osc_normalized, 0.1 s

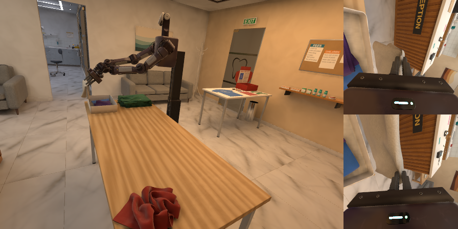R 809 -117 1049, 71 19 -67, 65 16 74, 8. L 760 70 1050, 72 19 -67, 65 16 74, 8. Base. Camera 452 1718 1423, -29 -89 -36, -96 27 11

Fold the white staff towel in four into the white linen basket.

[0.010, 0.003, -0.003, -0.004, -0.005, 0.001, 0.89, 0.009, 0.003, -0.004, 0.000, 0.000, 0.000, 0.91, 0.000, 0.000, 0.000]
